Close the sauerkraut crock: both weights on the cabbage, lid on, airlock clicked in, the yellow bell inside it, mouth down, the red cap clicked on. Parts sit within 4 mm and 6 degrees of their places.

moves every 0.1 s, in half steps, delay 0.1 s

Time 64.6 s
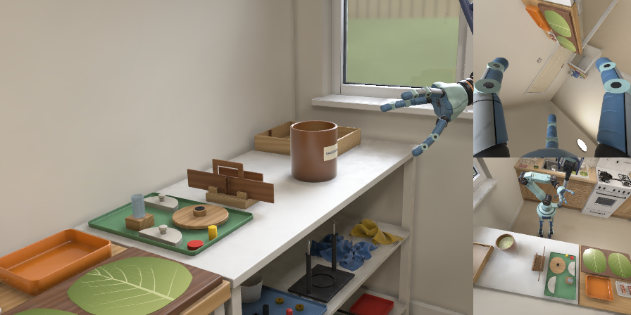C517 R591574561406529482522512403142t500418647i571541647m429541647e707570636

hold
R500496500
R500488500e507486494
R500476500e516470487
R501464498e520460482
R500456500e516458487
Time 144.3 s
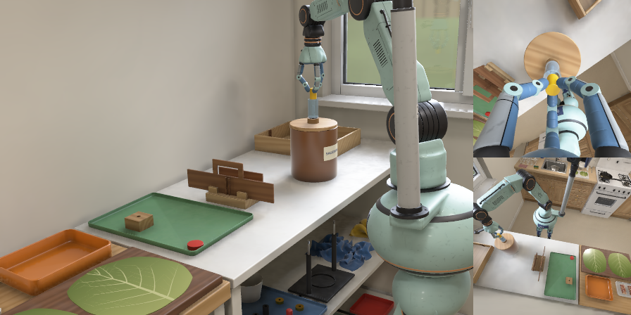C517 R564586740499600502595502469017t500485646i514508646m484509646e594511659

R500524500
R500516500
R500512500
R500506500
hold
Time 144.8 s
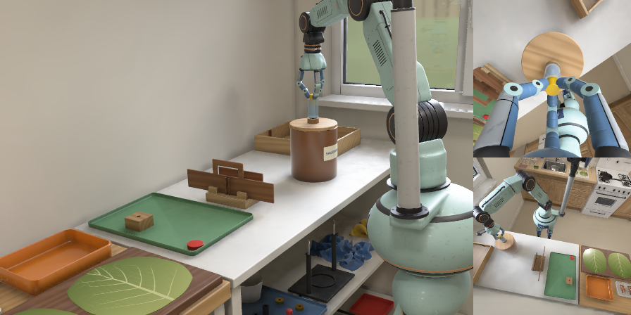C517 R564591740499600502595502469017t500485646i514508646m484509646e594512659

hold
Rt500509496i488492494m513494494
Rt500499500i499500500m501500500
Rt500498500i502501500m498501500
Rt500496500i503502500m496502500
Rt500493500i506504500m494503500
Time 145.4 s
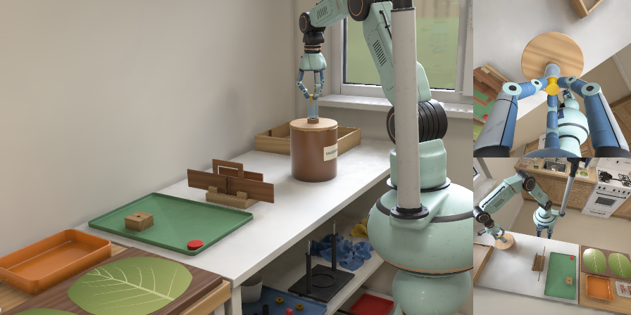C517 R564591740499600502595502469023t500482646i516509647m482511646e594512659

Rt500492500i506504500m494503500
Rt500495500i504502500m498501500
hold
hold
hold
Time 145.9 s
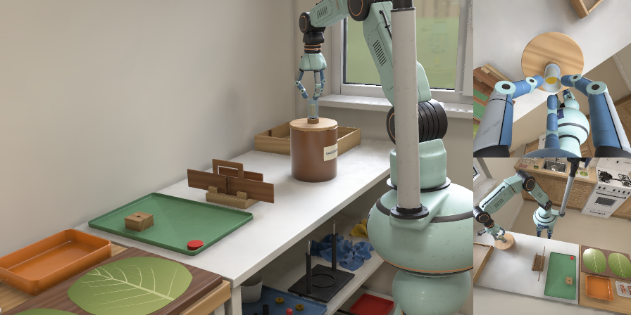C517 R564591740499600502595502469034t500475646i522512647m478513646e594512659

hold
R499496497
R496492494t500494500i506503500m495503500
R489486485502496501500t500491500i507504500m493504500
R483482474506492502500
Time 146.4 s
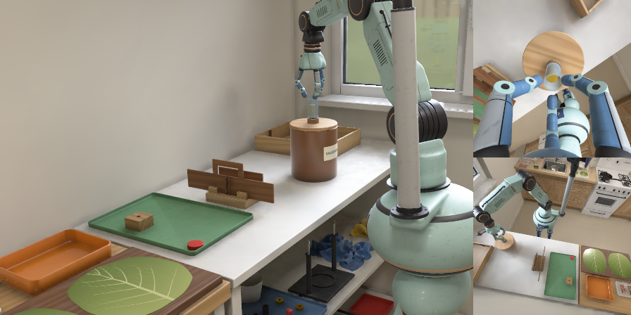C517 R563590740499600502595502470039t500472646i524514647m476514646e594511659

R474476457509488504500t500496500
R464474445513482505500
R455474430517478507500i501501500
R448474421520474508500
R445476416520472510500
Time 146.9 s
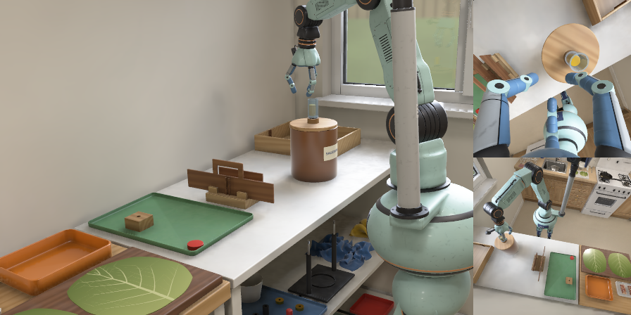C517 R552582723492598516599510489051t500466646i529517647m471516646e598502639

R444482413520472510500
R446494414520470510500
R444504413517468511500
R445516416516468513500
R446528418516468515500
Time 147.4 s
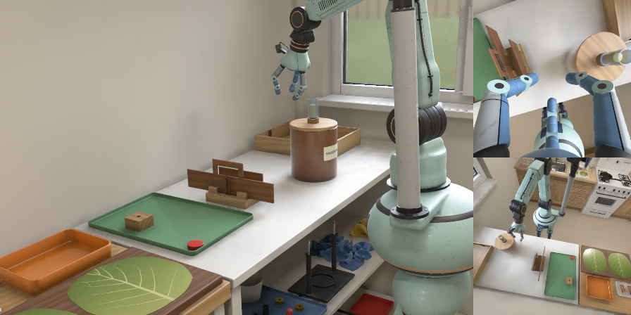C517 R538581702478593529597518516051t500466646i529517647m471516646e605498623

R446540418515468517500
R448546421515468517500
R449550422514468514500
R449550422511468511500
R447550423506468507500
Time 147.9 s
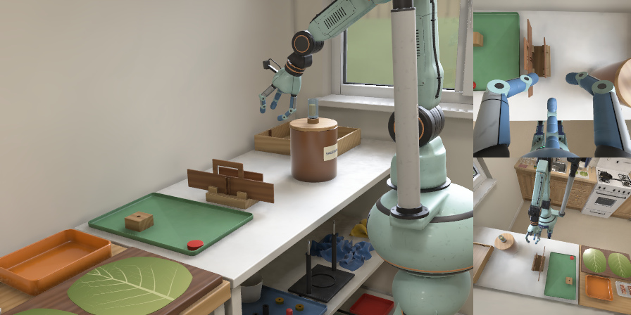C517 R521594678456584532583525550051t500466646i529517647m471517646e611497616

R445552422503468503500
R443552421501468498500
R445550422500470496500
R443550421500470496500
R443550421500470496500
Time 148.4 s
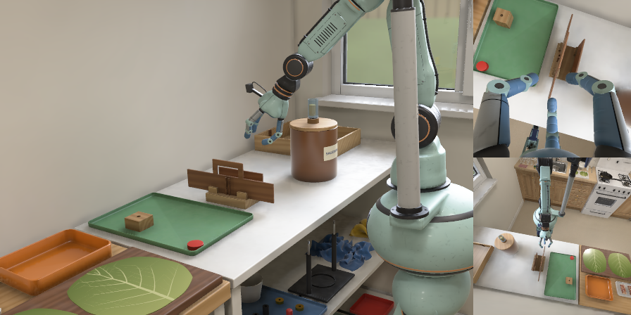C517 R508606659450584521567523571051t500466646i529517647m471517646e603498619

R444552419501470498500
R445552418502470501500
R445552418503470503500
R444552419505472504500
R445552418504472506500
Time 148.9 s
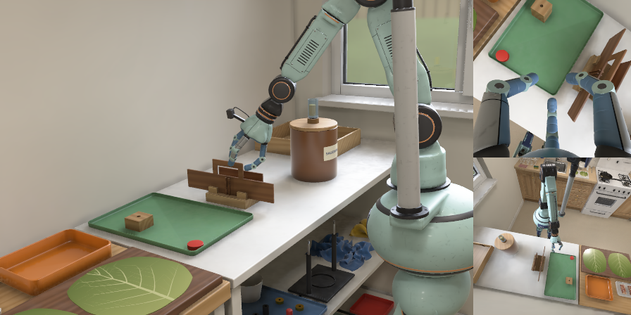C517 R492621635445583508542520588051t500466646i529517647m471517646e582503621

R443552415503474508500
R443552415505474504500
R443552417504476500500
R444552419503476493500
R447550423501476487500
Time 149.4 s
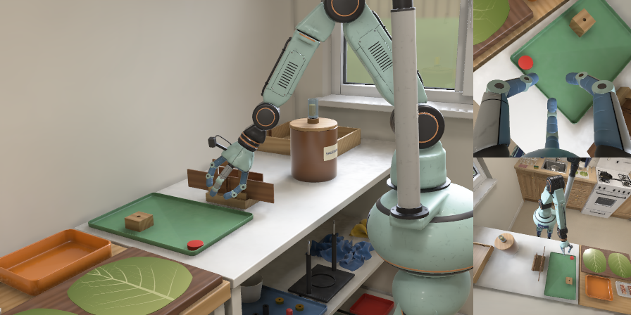C517 R477635613444583498520516597051t500466646i529517647m471517646e563513616

R451546433502480484500
R458544442504482480500
R467536453503484482500
R476528463501488486500
R487518480502492490500
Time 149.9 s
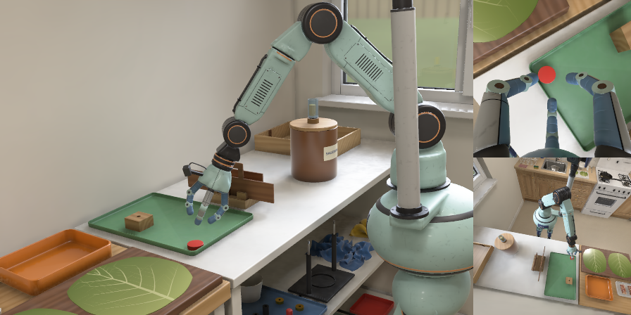C517 R467646598459591493507511599051t500466646i529517647m471517646e549523610

R493514491501496492500
hold
hold
hold
R498504499501500496500
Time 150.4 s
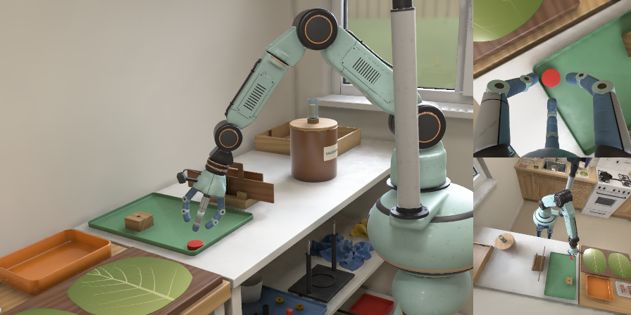C517 R466647597463593493505510599051t500466646i529517647m471517646e547525610

R496508499502500490500
R494516500503500482500
R492522499505500476500
R490528498507500473500
R488530497506500468500
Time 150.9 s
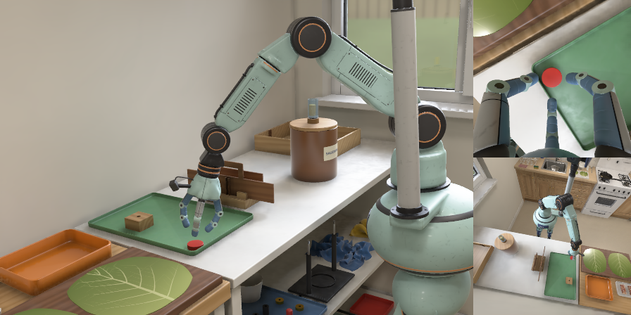C517 R465651597477597495506506600051t500466646i529517647m471517646e543530608

R490532498505500472500
R494532500506500481500
R497530501504500489500
R498526499t500505500i495497500m504498500
R498518499
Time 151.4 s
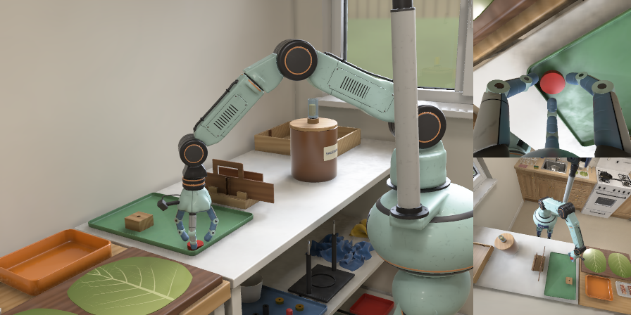C517 R464660597496600500507500600051t500466646i529517647m471516646e534543606

R500510500500500500500
R500504500t500505500i495497500m504498500
Rt500502500i497498499m502499500
Rt500506498i492495497m507496498
Rt500509496i487492494m512493495
Rt500510496i486492494m514492494
hold
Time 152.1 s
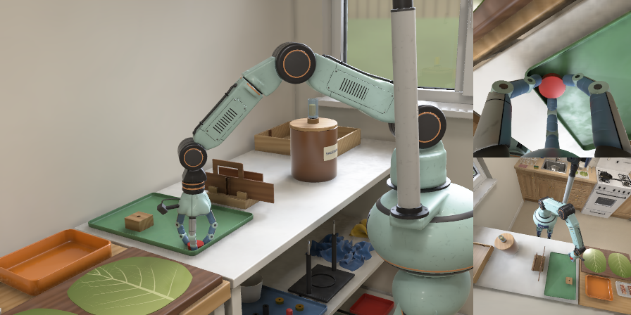C517 R463662597496600500507500600040t500472646i524514646m476514646e533545606

Rm512493495
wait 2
R499496502
R501490503
R506480507500504500500
R511470515500506500500
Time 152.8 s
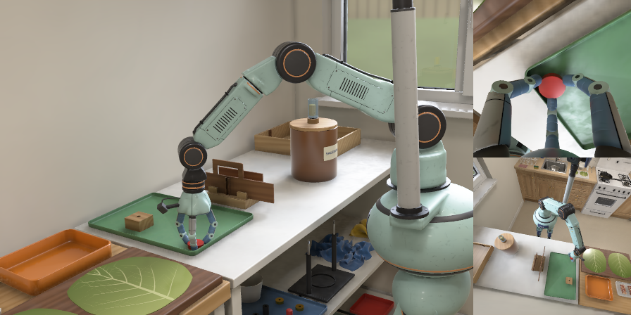C517 R464660597496600500507500600040t500472646i524514646m476514646e534543606

R517460526500508500500
R526454538500512500500
R536444551500516500500
R545440561499520497500
R550438569499520497500
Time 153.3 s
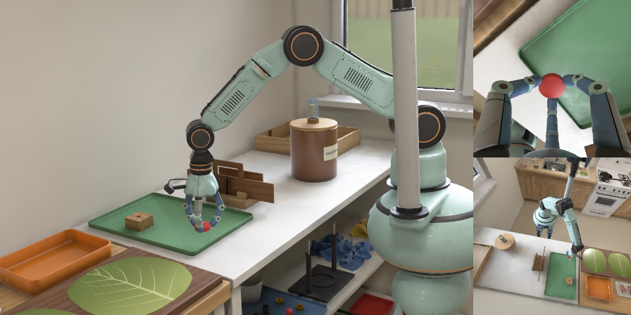C517 R471648607496600500519501598040t500472646i524514646m476514646e543530613

R552440575501520498500
R554440575501520498500
R554440575501520498500
R553438577501520498500
R553438577501520498500
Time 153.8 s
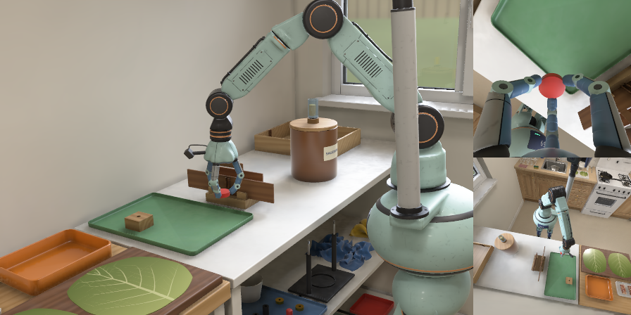C517 R484633625496600500535501594040t500472646i524514646m476514646e555518620

R553438577501520498500
R554440575501520498500
R552440575501520498500
R553438577501520498500
R553440577501520498500
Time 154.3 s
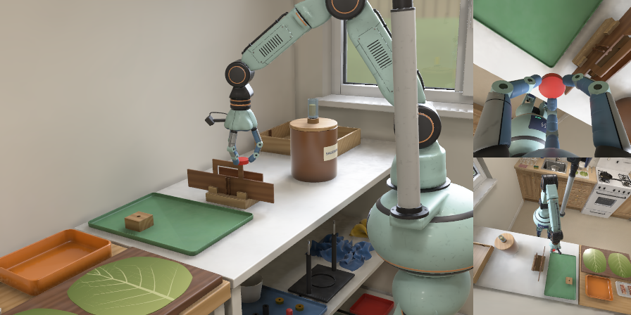C517 R499616647496600501553501585039t500472646i524514646m476514646e572508627

R553440577503520499500
R552440575503520499500i488491494m512492495
R551440576501520498500
R552442579501520498500
R552448579501520498500
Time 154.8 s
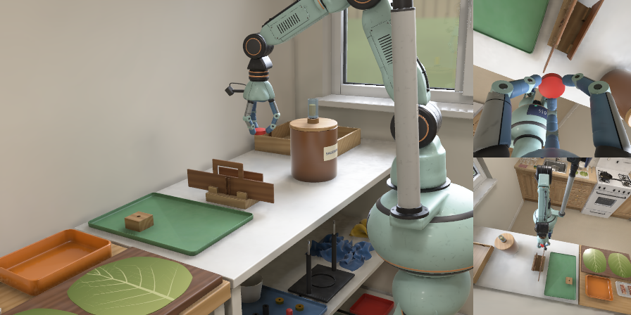C517 R515598670497600502569501572039t500472646i523513646m475513646e588502629

R554454580501520498500
R557462583501520498500
R559472584503520499500
R560480586503520499500
R562488587501518498500
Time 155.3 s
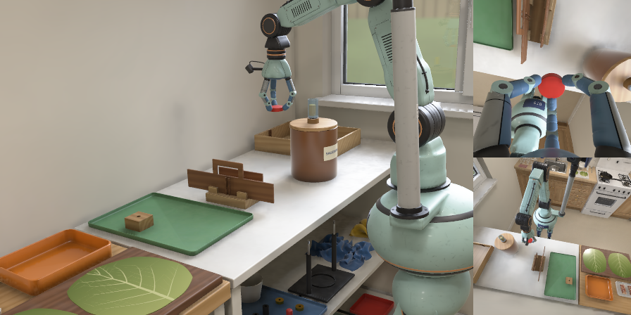C517 R531587692497600502582501558039t500472646i523513646m475513646e593502633

R564494592501520498500
R563498592501520498500
R563496590501520498500
R563496590503520499500
R562498587503520499500
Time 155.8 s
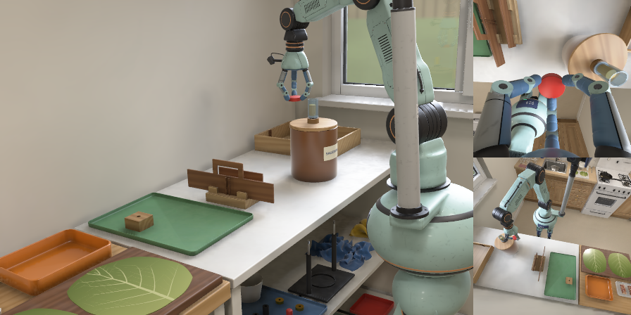C517 R548585717498600502591501541039t500472646i523513646m475513646e594505644

R556498581500520500500
R550500574500518500500
R541502559503516499500
R531502542503514499500
R521500528503512499500
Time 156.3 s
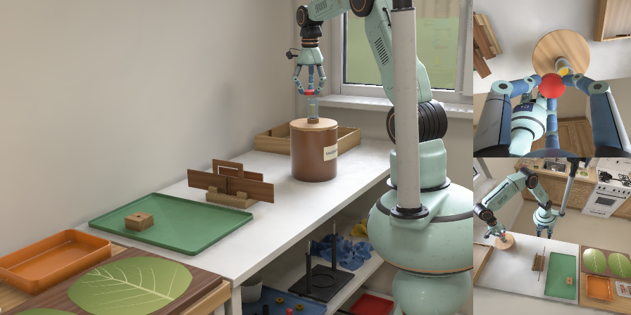C517 R561585736498600502596501527039t500472646i523513646m475513646e594509654

R512502518501508498500t500511496i489492495m513494495
hold
hold
hold
R500500500
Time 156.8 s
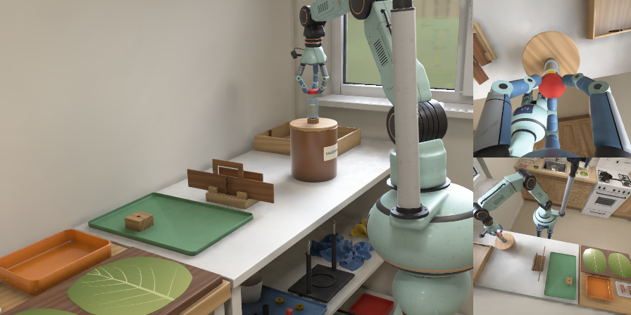C517 R564585740499600503598500520039t500472646i524513646m476514646e595511657

hold
R500504500501500503500
R499510502500500504500m512492495
R501516503498500506500
R501520503498500506500
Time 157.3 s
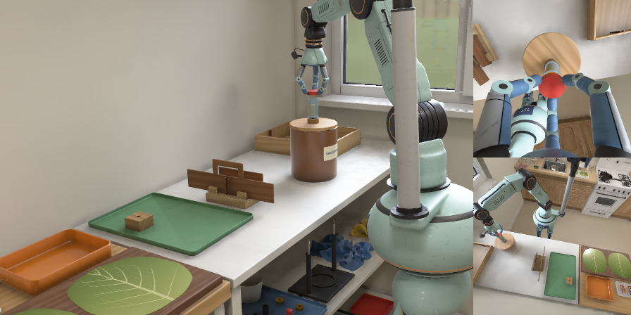C517 R564587740497600503598503521039t500472646i524513646m476514646e595511658

R499518502500500506500
R500510500
R500504500
hold
hold
hold
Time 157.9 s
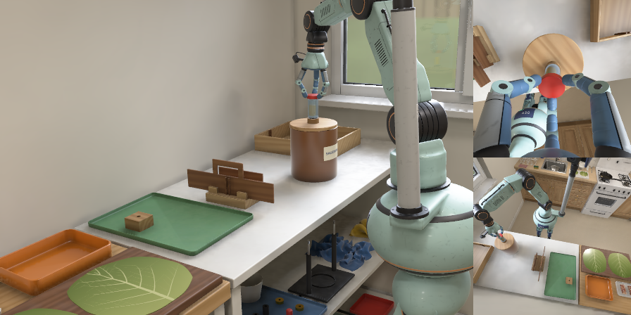C517 R564590740494600503598505521039t500472646i524513646m476514646e596511658

R501502498
R501504498
R500506500
R500508500
R500508500
R500506500i488493496
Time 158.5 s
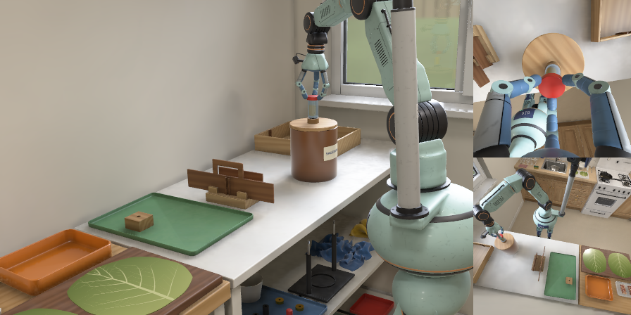C517 R564592740494600502598505521039t500472646i524513646m476514646e595511658

hold
hold
hold
R500502500t500517493i481488491m519488491
R500506500t500521491i476485487m524485487
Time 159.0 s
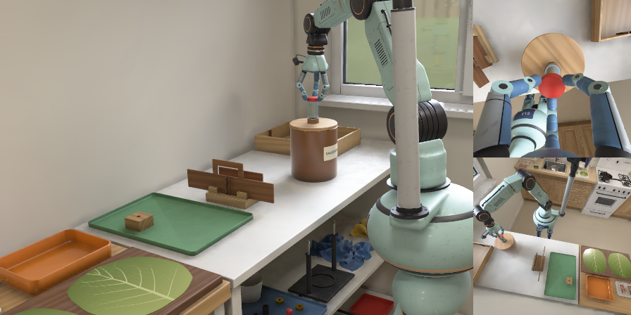C517 R564592740494600503598505521039t500472646i524513646m476513646e595511658

R500510500i475485487
R500512500
R500514500t500521490
R500516500i476485487
R500512500
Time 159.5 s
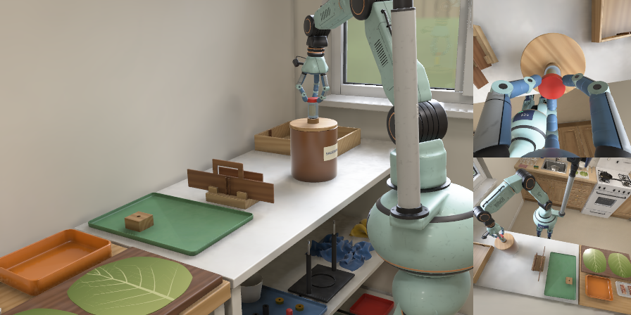C517 R564594740494600503598505521038t500472645i523513646m477513645e595511659

R500508500
R500504500
R500498500
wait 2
R503500499
hold
R504500500
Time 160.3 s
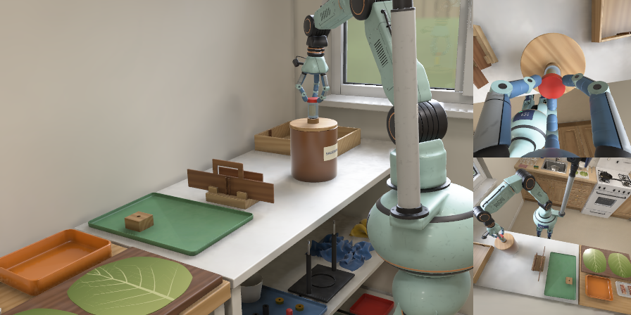C517 R564594740494600503598505521038t500472645i523513646m477513645e596511658

R504500500
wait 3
Rt500511497i487492495m512492495
Rt500499500i499500500m501500500
Rt500498500i502501500m498501500
Rt500496500i503502500m497502500
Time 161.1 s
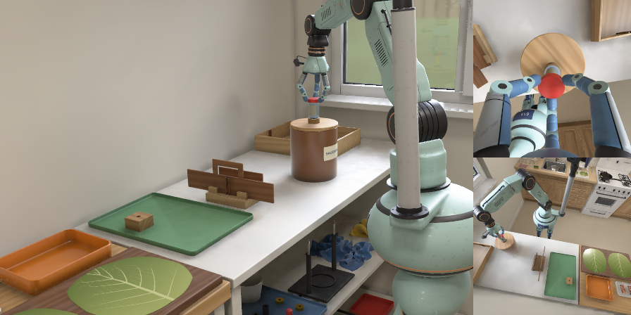C517 R565593740494600503598505521042t500470646i524514647m475514646e596511658

Rt500497500i504502500m497502500
hold
Ri504503500m497502500
Rt500498500i503502500
Rm498502501
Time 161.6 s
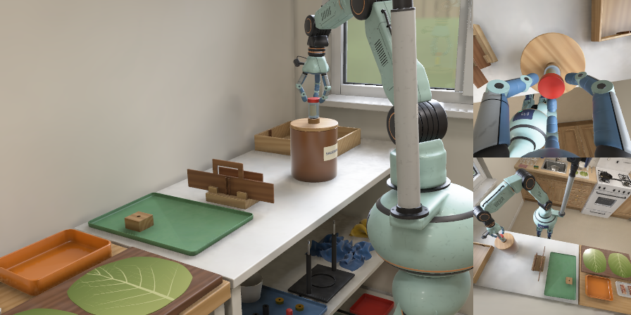C517 R565594740494600503598505521051t500467646i529517647m471516646e596511659

Rm498501501
hold
Rt500499501
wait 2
R500494500
R501486498t500495500i505503500m495503500
R502478494504500501500t500483500i515509500m485509500
R504472491508500501500i515509500
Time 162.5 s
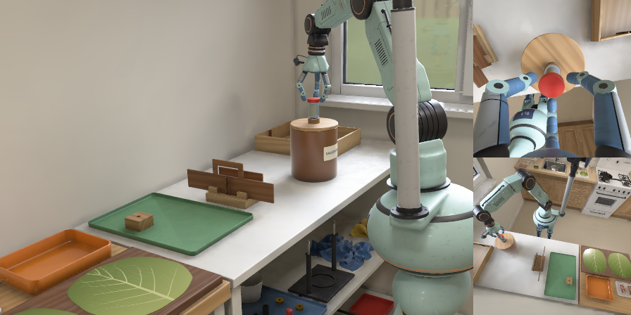C517 R565591740494600503598505521059t500462647i532519647m467518647e596510657

R507470483514500503500
R507470477519502506500
R509472471525502503500
R511474468529502503500
R513476467531502504500
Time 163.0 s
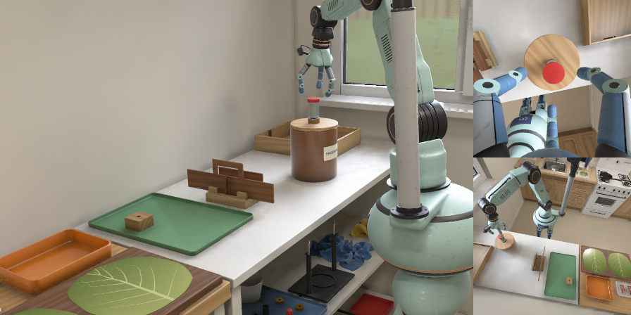C517 R567584735491597521598505521089t500448647i546527647m455526647e601502640

R514478465531502504500
R514480465532502506500
R513480467529500509500
R513480467526500510500
R512482470524500510500
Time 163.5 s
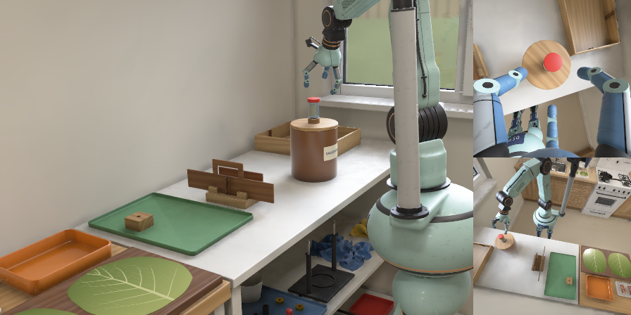C517 R571577726485587548598506521089t500448647i546527647m455526647e610497617

R508486475520498508500
R505490483515498506500
R504496491507500503500
hold
hold
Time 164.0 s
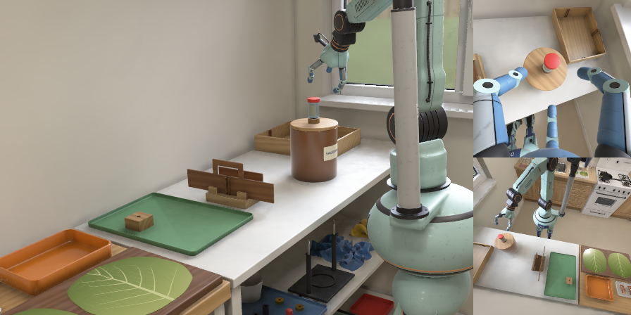C517 R572574721480578559597508522089t500448647i546527647m455526647e613496608

R500500500500500500500
hold
hold
hold
hold
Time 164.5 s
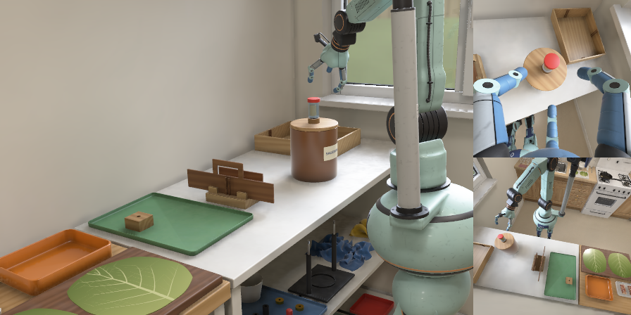C517 R572574721480578560597508522089t500448647i546527647m455526647e613496607

hold
hold
hold
hold
hold
